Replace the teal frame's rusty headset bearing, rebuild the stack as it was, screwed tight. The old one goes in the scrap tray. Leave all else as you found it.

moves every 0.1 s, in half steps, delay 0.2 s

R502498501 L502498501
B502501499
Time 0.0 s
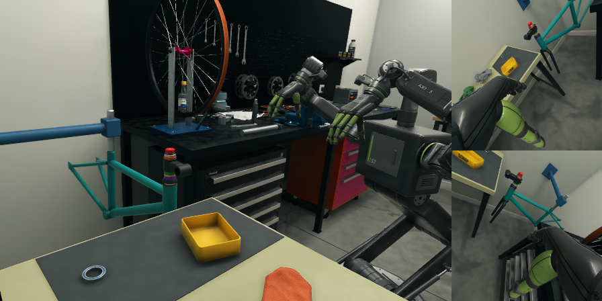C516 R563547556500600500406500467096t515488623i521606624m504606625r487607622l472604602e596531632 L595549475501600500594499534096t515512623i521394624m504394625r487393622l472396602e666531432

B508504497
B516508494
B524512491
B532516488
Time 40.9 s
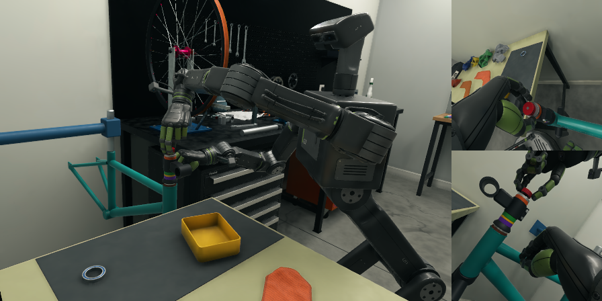C516 R461596495439570462441428463000t514542624i521551626m504550625r488551622l472553609e558602570 L462565472500600500527500596031t514476624i524430625m506431625r490459561l478460556e512511431

L504498499498612500500r500500502
L504498499500612498500
L503498496500610498500r500500502l501500501
L503498496500610500500
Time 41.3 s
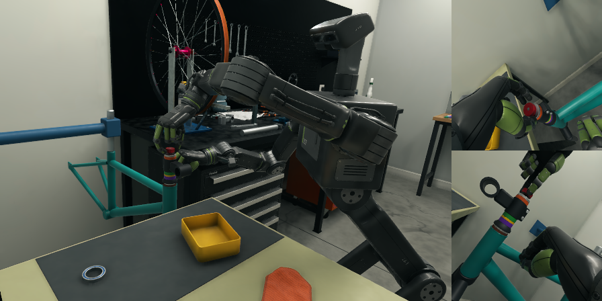C516 R461596494439570462441428463000t514541624i521550626m504550625r488551622l472553609e558602570 L462565472499600500583501556032t514477624i524430625m506430625r490459564l478460558e513507415

L502498498500610500500e516534415
Rt500502499 L502500498500604500500
Ri500499500 L500498498500596500500
L500500498500590500500e502538474
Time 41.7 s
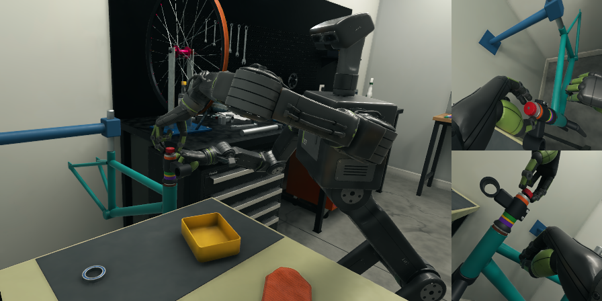C516 R461595494439570462441428463000t514541624i521550626m504550625r488551622l472553609e558602570 L462564471500600499595500468032t514477624i524430625m506430625r490459566l479460559e517514391

L500498500500586500500
L500498500500586500500
L502500500498590500500e480544527
L502498498498592500500
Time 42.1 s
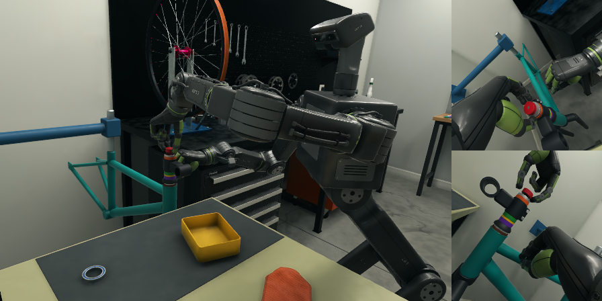C516 R461596494439570462441428463000t514541623i522551626m504550625r488551622l472553609e558602570 L462564471500600500555500416032t514477624i524430625m506430625r490459566l479460559e516523388

L502498500500596500500
Rt501502499 L500498500500606500500e468512598
L502498500498604502500
L502496500498592502500
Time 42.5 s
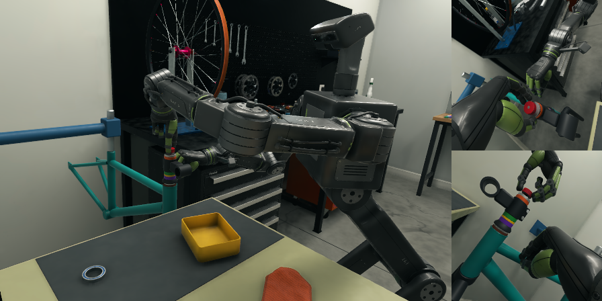C516 R461596494439570462441428463000t514541623i522551626m504550625r488551622l472553609e558602570 L462565471500600500488500401032t514477624i524430625m506430625r490459566l479460559e510529403

L502498500498572502500
Rt501503500 L502498498498540502500
hold
Ri499498499
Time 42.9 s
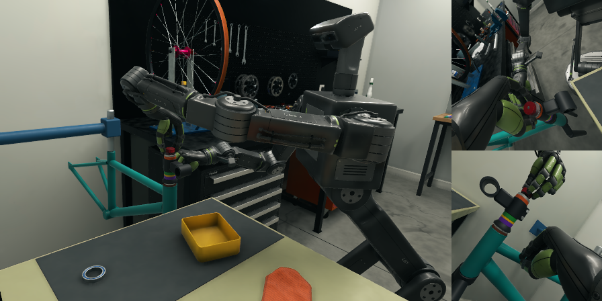C516 R461596495439570462441428463000t514541623i522551626m504550625r488551622l472553609e558602570 L462564472500600500434500425032t514477624i524430625m506430625r490459566l479460559e507527423

Ri499497499 L503498496500500500500
hold
Ri500497499
hold
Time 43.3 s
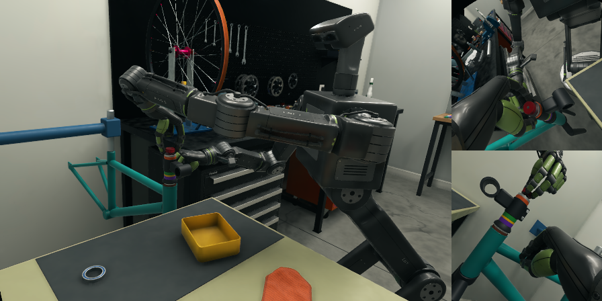C516 R461596494439570462441428463000t515542624i521551626m504550625r488551622l472553609e558602570 L462564471500600500432500427032t514477624i524430625m506430625r490459566l479460559e508527424

Lt501499500i500502500m500501500
Lt501491500i500504500m500504500
Li500504500
L502498498t500497500i500504500m500504500
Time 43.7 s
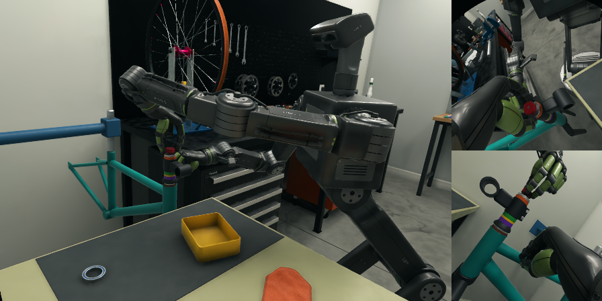C516 R461596495439570462441428463000t515542624i522551626m504550625r488551622l472553609e558602570 L462564471500600500432500427028t515475624i524431625m506431625r490459566l479460559e508527424

Lt500503500i500504500m500504500
L502498498500480500500i500499500m500504500
L502498498500452500500t500499500i500501500m499500500
L503498494502424500500t501489498i499505499m500503499r500500498l500500499e510510386
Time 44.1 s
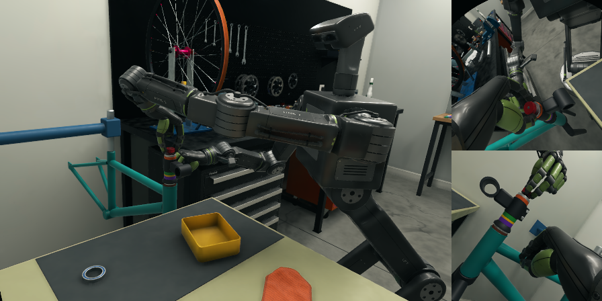C516 R461596495439570462441428463000t515542624i522551626m504550625r488551622l472553609e558602570 L462564472500600499436499423023t515473624i524434626m506436625r490459566l479460559e507527422

L503498494502404500500t502480495i499510497m500507497r500500497l500500497
L507498497502398500500t502479493i498512496m500509496
L506498499502400500500r500500497e533474410
L506498499504402501500t504480493i498513496m499510496r500500497l501499498
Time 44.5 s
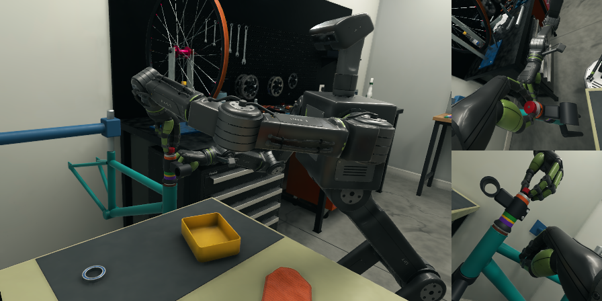C516 R461596494439570462441428463000t515542624i522551626m504550625r488551622l472553609e558602570 L462565471500600499494499400018t514469624i524434625m506436624r490459564l478460557e511529398

L504498501504408503500l501499498e529446456
L504498501502414500500t505480494r500500497l501499498
L504498501502416500500
L504498503502416500500m500508497r500499497l500500498
